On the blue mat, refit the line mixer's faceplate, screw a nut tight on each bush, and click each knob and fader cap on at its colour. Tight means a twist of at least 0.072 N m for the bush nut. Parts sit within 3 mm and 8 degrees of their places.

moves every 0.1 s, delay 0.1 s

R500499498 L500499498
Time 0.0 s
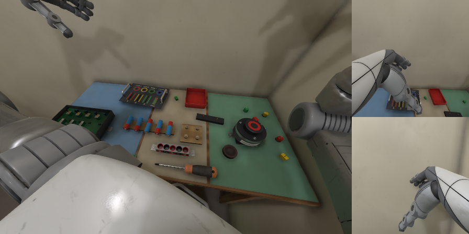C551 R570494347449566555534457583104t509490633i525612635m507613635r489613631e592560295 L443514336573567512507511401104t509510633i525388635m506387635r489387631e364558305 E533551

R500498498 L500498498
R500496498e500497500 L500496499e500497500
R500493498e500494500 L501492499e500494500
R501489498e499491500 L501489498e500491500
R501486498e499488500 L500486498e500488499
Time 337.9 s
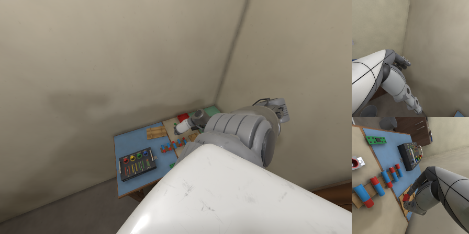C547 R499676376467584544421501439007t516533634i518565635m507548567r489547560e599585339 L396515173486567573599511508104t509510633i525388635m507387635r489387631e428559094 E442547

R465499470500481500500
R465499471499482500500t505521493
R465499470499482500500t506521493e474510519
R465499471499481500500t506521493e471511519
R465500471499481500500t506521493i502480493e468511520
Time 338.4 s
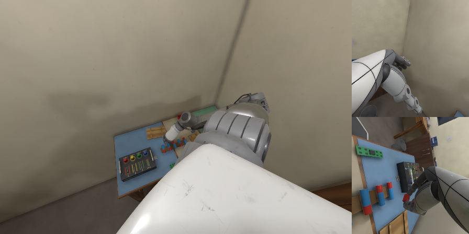C547 R480676358455584530446501416007t516533634i518565635m507548567r489547560e587587351 L396515173486567573599511508104t509510633i525388635m507387635r489387631e428559094 E442547

R464499471499482500500t506521493e465512519
R464499471499482500500t506521493e463513517
R464499471499482500500t506521493i503479492e461514516
R465499471499482500500t506521493
R465499470499482500500t506521493
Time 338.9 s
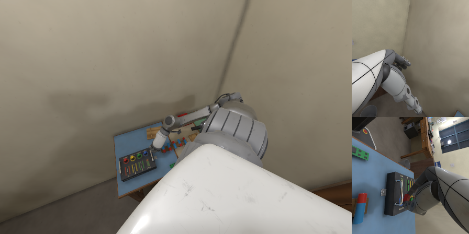C547 R460676342447584513477500403007t516534634i517566636m507548567r489547560e568594360 L396515173486567573599511508104t509510633i525388635m506387635r489387631e428559094 E442547

R465499471500482500500t506521493
R465499471500482500500t506521493
R465500471499482500500t506521493
R465503471499482500500t506520493
R465506472500482500500t506520493
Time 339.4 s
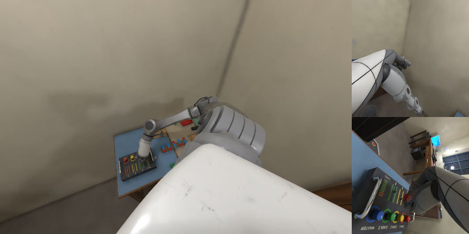C547 R441676325446584494511500401007t516534634i517566636m507548567r489547560e543603364 L396515173486567573599511508104t509510633i525388635m507387635r489387631e428559094 E442547

R467511473500483500500t506521493
R470515475500484500500t506520493
R477513480500488500500t506520493
R488508489500493500500t506520493
R496503496t506520493
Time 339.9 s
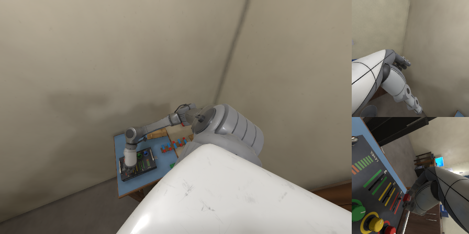C547 R425683311450584479538500408007t516534634i517566636m507548567r489547560e517611359 L396515173487567573599511508104t509510633i525388635m507387635r489387631e429559094 E442547

Rt505520493
R501499500501500500500t505520493
Rt505520494
R501500500500500500500t505520494
Rt505520493
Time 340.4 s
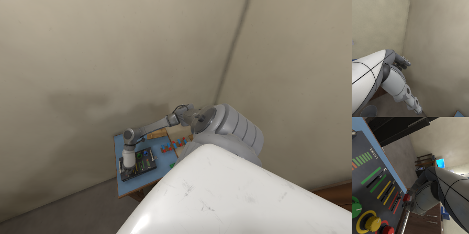C547 R424683310450584479540500408007t516534634i517566636m507548567r489547560e514611359 L396515173487567573599511508104t509510633i525388635m507387635r489387631e428559094 E442547

Rt505520493
Rt505521493
R502499501t505520493
R503499501
hold
hold
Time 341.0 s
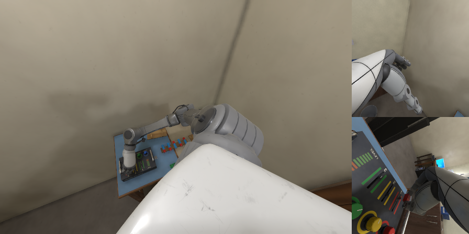C547 R425683311450584478540500408007t516534634i517566636m507548567r489547560e515612359 L396515173487567573599511508104t509510633i525388635m507387635r489387631e428559094 E442547

hold
R501500501t506527490i505472488
R501502501500499500500t506529489i506470487
R501504501t506529488i505470486
R501505500
R501505500
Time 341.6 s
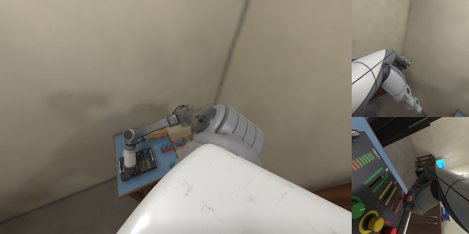C547 R425684311450584478541500409007t516534634i517566636m507548567r489547560e514612358 L396515173487567573599511508104t509510633i525388635m507387635r489387631e428559094 E442547

R501505500
R502505501
R502505501
R501499500
R501499500
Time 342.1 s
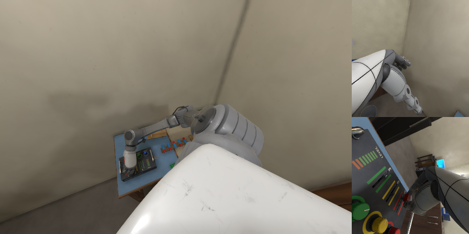C547 R425687311450584478541500409007t516534634i518566636m507548567r489547560e514613357 L396515173487567573599511508104t509510633i525388635m507387635r489387631e428559094 E442547

hold
hold
hold
hold
hold
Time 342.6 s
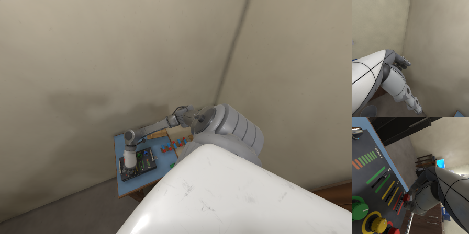C547 R425686311450584478541500409007t516534634i518566636m507548567r489547560e514613358 L396515173487567573599511508104t509510633i525388635m506387635r489387631e428559094 E442547

hold
R501502500
hold
hold
hold
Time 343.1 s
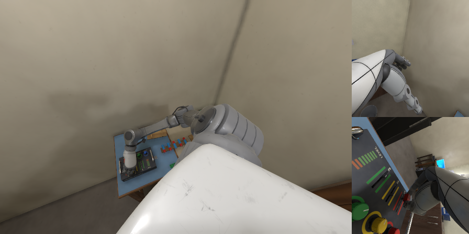C547 R425686311450584478540500409007t516534634i518566636m507548567r489547560e514613358 L396515173487567573599511508104t509510633i525388635m507387635r489387631e428559094 E442547

R501501501
R501500500t507529488
Rt507529488
R501499499t507529488
R500499500t507529488
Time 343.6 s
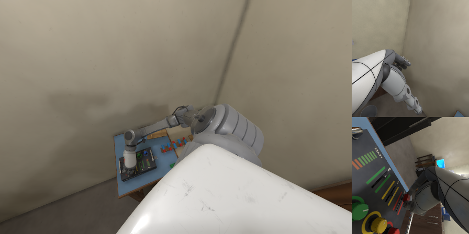C547 R425686311450584478540500409007t516534634i518566636m507548567r489547560e514613358 L396515173487567573599511508104t509510633i525388635m507387635r489387631e428559094 E442547

Rt507529488
R501499501t507529488
R501499502t507529488
R501500501t507529488
R501501501t508529488
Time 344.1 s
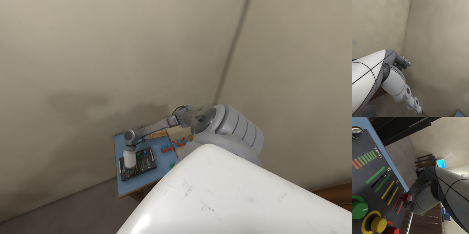C547 R425686311450584478540500409007t516534634i518566636m507548567r489547560e514613358 L396515173487567573599511508104t509510633i525388635m507387635r489387631e428559094 E442547

R502502500t508529488
R502503500t508529488
R501502500t508529488
Rt508529488
R502501500t508529488
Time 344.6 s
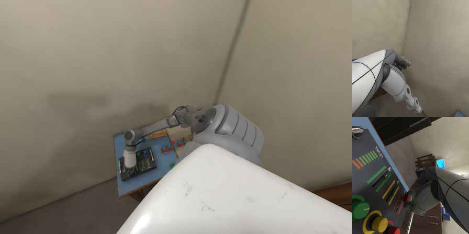C547 R424686311450584478540500409007t516534634i518566636m507548567r489547560e513613358 L396515173487567573599511508104t509510633i525388635m506387635r489387631e428559094 E442547

R503500500t508529488
Rt508529488
R503499499t508529488
R503500499t508529488
Rt508529488
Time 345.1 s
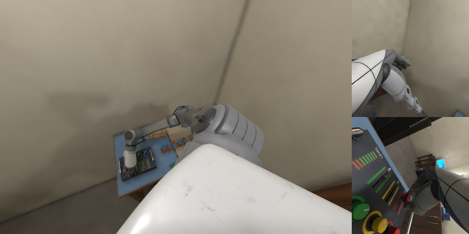C547 R425686311450584478540500409007t516534634i518566636m507548567r489547560e514613358 L396515173487567573599511508104t509510633i525388635m507387635r489387631e428559094 E442547

R502502500t508529488
Rt508529488
R500502500t509529488
R500502500t509529488
Rt509529488
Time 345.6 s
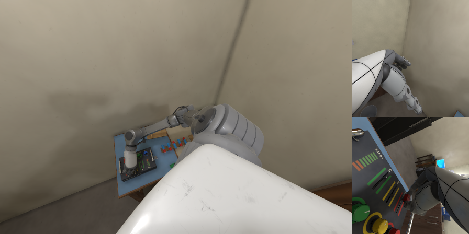C547 R425686311450584478540500409007t516534634i518566636m507548567r489547560e514613358 L396515173487567573599511508104t509510633i525388635m507387635r489387631e428559094 E442547

R501503501t509529488
Rt509529488
R501502500t509529488
Rt509529488
Rt509529488
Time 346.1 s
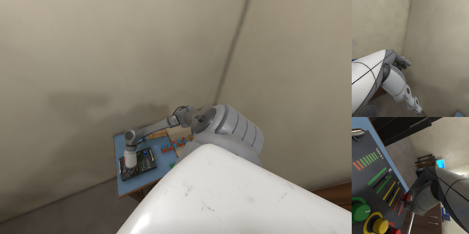C547 R425687311450584478541500409006t516534633i518566636m507548567r489547560e514613358 L396515173487567573599511508104t509510633i525388635m507387635r489387631e428559094 E442547

R501503500t509529488
R501504500t509529488
R500503500t509529488
R499501499t509529488
R500500498t509529488
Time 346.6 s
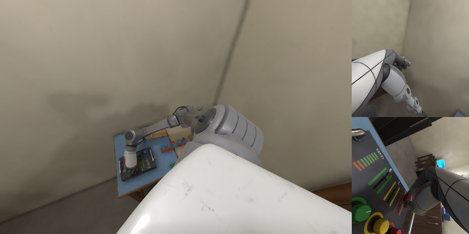C547 R425687311450584478540500409006t516534633i518566636m507548567r489547560e514613358 L396515173487567573599511508104t509510633i525388635m506387635r489387631e428559094 E442547

R502502499t509529488
Rt510529488
Rt510529488
Rt510529488
Rt510529488
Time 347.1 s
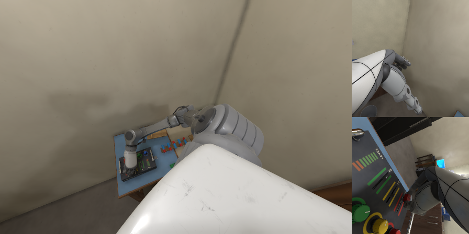C547 R425687311450584478540500409007t516534633i518565635m507548567r489547560e514613358 L396515173487567573599511508104t509510633i525388635m507387635r489387631e428559094 E442547

R499501498t510529488
R498500497t510529488
Rt510529488
R500500498t510529488
R500500499t510529488
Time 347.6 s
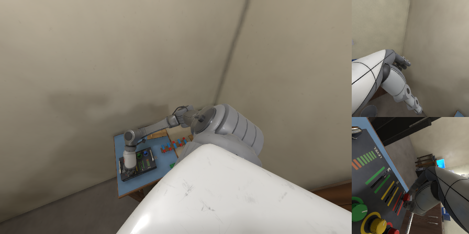C547 R425686310450584478540500408007t516534634i518565635m507548567r489547560e514613357 L396515173487567573599511508104t509510633i525388635m507387635r489387631e428559094 E442547

R499500500t510529488
R499499501t510529488
R500499502t510529488
R500500501t510529488
R501502501t510529488
